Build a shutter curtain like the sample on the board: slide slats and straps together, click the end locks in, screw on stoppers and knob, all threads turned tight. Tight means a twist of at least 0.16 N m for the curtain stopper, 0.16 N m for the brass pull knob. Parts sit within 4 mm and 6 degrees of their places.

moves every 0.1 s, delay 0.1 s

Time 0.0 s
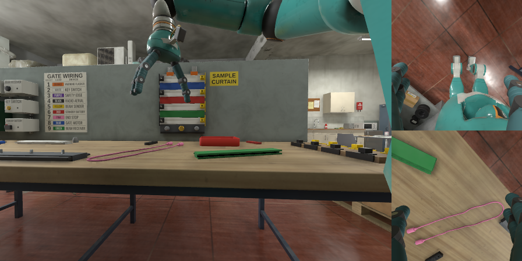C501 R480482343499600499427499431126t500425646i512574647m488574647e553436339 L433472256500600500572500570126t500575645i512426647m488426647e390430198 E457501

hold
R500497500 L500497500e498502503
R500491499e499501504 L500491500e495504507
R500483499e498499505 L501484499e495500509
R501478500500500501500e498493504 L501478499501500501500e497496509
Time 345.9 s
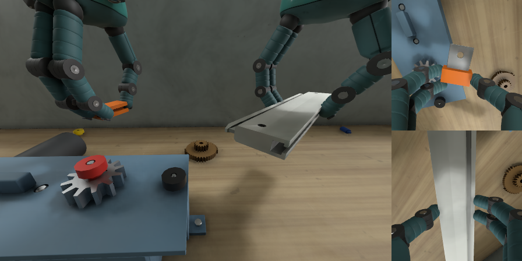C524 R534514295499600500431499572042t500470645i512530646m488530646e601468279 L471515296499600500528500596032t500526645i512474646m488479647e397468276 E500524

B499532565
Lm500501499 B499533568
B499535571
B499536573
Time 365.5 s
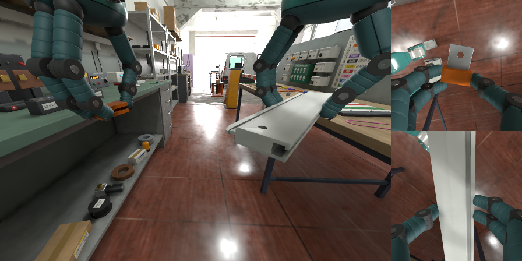C524 R534514295499600501431499572042t500470645i512529646m488529646e606468279 L471515296499600500528500596032t500526646i512474646m488479647e401468284 E500524

B572509451
B573509450
B574510450
B573510450
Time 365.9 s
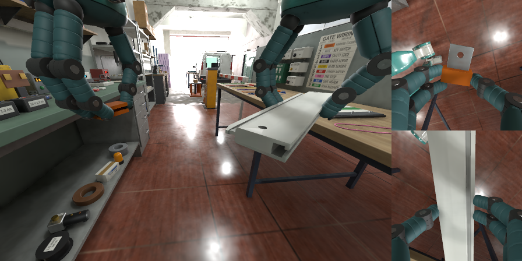C524 R534514295499600501431499572042t500470645i512529646m488529646e606468279 L471515296499600500528500596032t500526646i512474646m488479647e401468285 E500524

B573510451
B573509451
B572509451
B570509452
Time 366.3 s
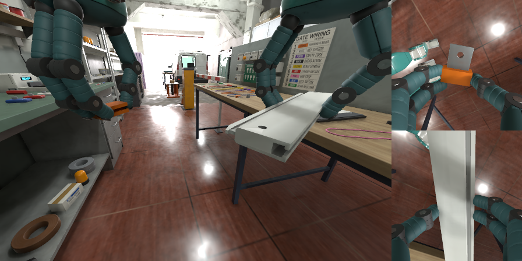C524 R534514295499600500431499572042t500470645i512529646m488529646e606468279 L471515296499600500528500596032t500526646i512474646m488479647e401468285 E500524

B569509453
B568509453
B566509455
B564509456
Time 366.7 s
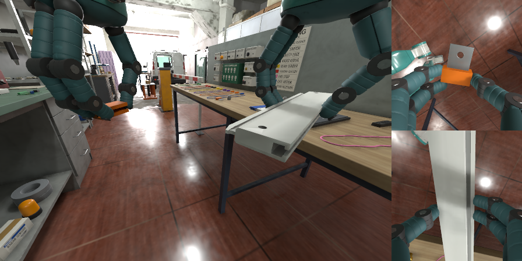C524 R534514295499600500431499572042t500470645i512529646m488529646e605468277 L471515296499600500528500596032t500526646i512474646m488479647e400468279 E500524

B562509458
B559509460
B556508462
B553507464
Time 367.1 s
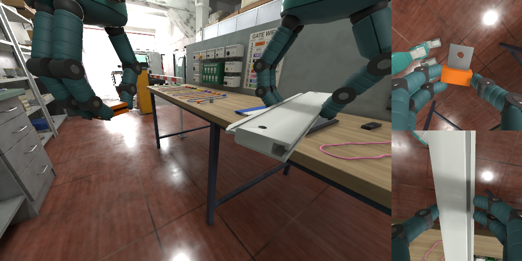C524 R534514295499600500431499572042t500470645i512529646m488529646e606468278 L471515296499600500528500596032t500526646i512474646m488479647e401468283 E500524

B549507467
B546507469
B542507471
B538506474
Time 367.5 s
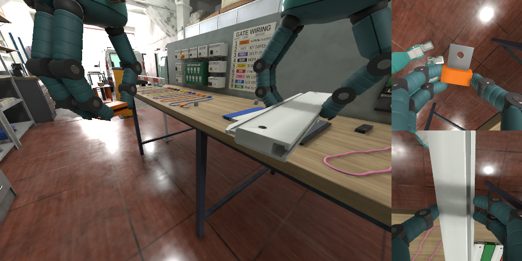C524 R534514295499600500431499572042t500470645i512529646m488529646e605468276 L471515296499600500528500596032t500526646i512474646m488479647e400468278 E500524

B534505476
B530505479
B526504483
B522504486
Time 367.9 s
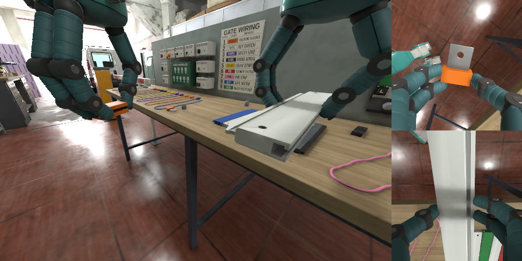C524 R534514295499600500431499572042t500470645i512529646m488529646e605468277 L471515296499600500528500596032t500526646i512474646m488479647e400468278 E500524

B517503489
B512502491
B507501495
hold
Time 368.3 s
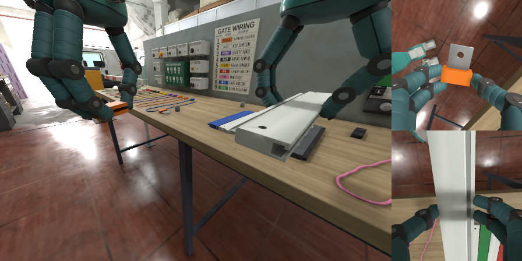C524 R534514295499600500431499572042t500470645i512529646m488529646e605468277 L471515296499600500528500596032t500526646i512474646m488479647e400468279 E500524

hold
hold
hold
hold
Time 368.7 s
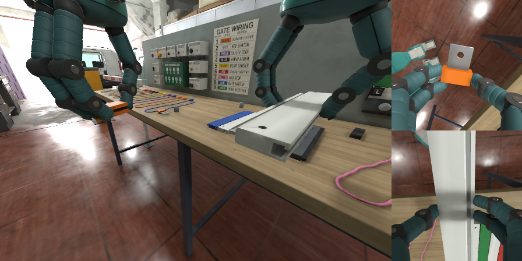C524 R534514295499600500431499572042t500470645i512529646m488529646e605468277 L471515296499600500528500596032t500526646i512474646m488479647e400468279 E500524

hold
B507502500
B520505499
B533507498
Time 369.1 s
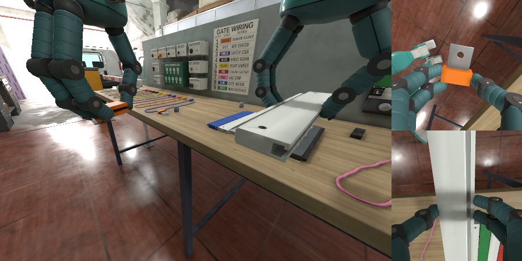C524 R534514295499600501431499572042t500470645i512529646m488529646e604469279 L471514296499600501528500596032t500526646i512474646m488479647e400468281 E500524

B545510497
B554512497
B558513497
B558513497
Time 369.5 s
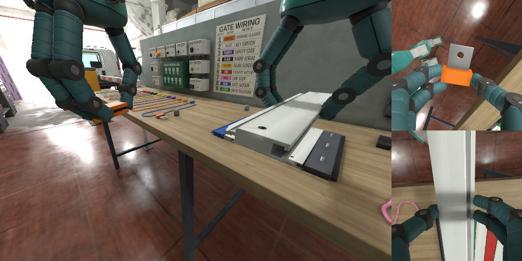C524 R534514295499600500431499572042t500470645i512529646m488529646e604468280 L471515296499600500528500596032t500526646i512474646m488479647e400468282 E500524

B555513497
B549511498
B540509498
B529507498
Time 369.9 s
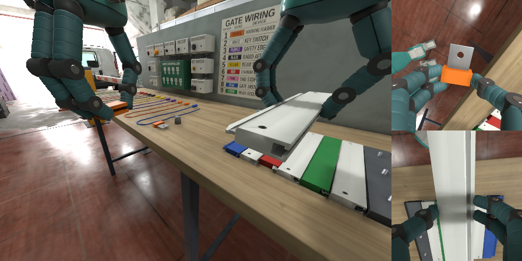C524 R534514295499600500431500572042t500470645i512529646m488529646e605468278 L471515296499600500528500596032t500526646i512474646m488479647e400468280 E500524

B515504499
hold
hold
hold
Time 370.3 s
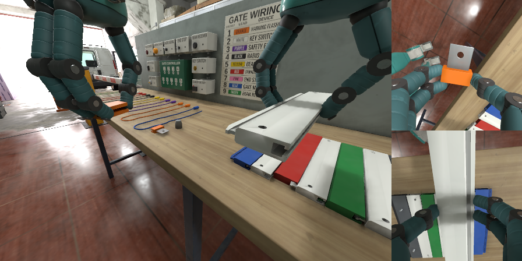C524 R534514295499600500431499572042t500470645i512529646m488529646e605468277 L471515296499600500528500596032t500526646i512474646m488479647e400468279 E500524

hold
hold
hold
hold
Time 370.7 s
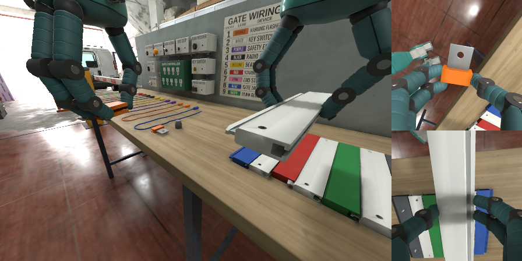C524 R534514295499600500431499572042t500470645i512529646m488529646e605468277 L471515296499600500528500596032t500526646i512474646m488479647e400468278 E500524

hold
hold
hold
R490506500 L491502500
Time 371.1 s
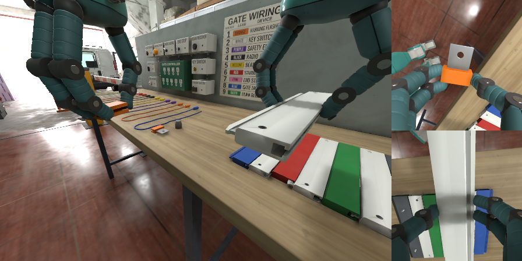C524 R534514295499600500431499572042t500470645i512529646m488529646e605468277 L471515296499600500528500596032t500526646i512474646m488479647e400468279 E500524

R479513499 L480505500
R468520499 L468508500
R460525500 L459510500
R455527500 L455512500
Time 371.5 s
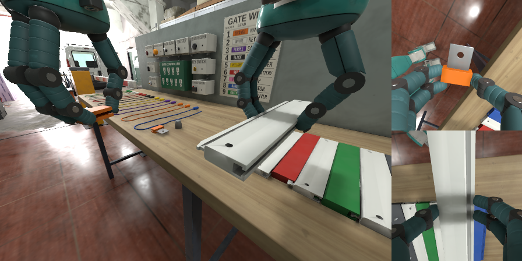C524 R524521295499600500431499572042t500470645i512529646m488529646e594474283 L461517295499600500528500596032t500526646i512474646m488479647e389469271 E500524

R454528499 L454512501
R454529499 L453512501
R455529499 L453512500
R457527499 L456512500
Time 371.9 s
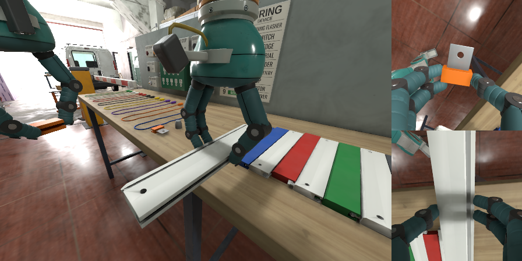C524 R504534295500600500431500572042t500470645i512529646m488529646e575481289 L440523295499600500528500596032t500526646i512474646m488479647e375469256 E500524

R460525499 L461510500
R470519499 L471507500
R481512500 L482505500
R491505500 L491502500
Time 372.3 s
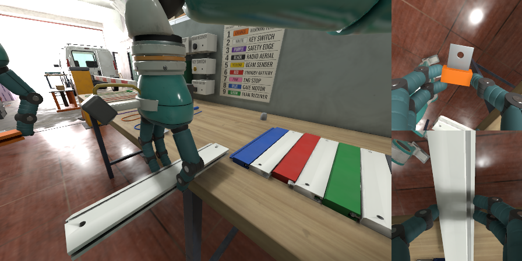C524 R488544294500600500431500572042t500470645i512529646m488529646e562486290 L425527295499600500528500596032t500526646i512474646m488479647e369467246 E500524

hold
hold
hold
R505504502499501501500
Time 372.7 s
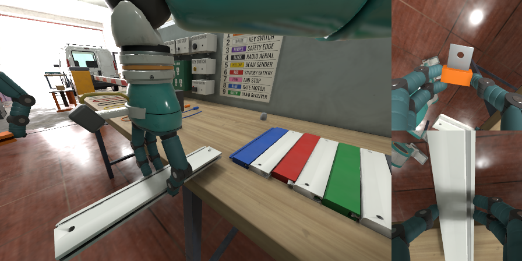C524 R487544294499600500431499572042t500470645i512529646m488529646e561486290 L423527295499600500528501596032t500526646i512474646m488479647e369467245 E500524

R510508504499501503500
R510509504499501503500
R507508504
R506505505 L500500500
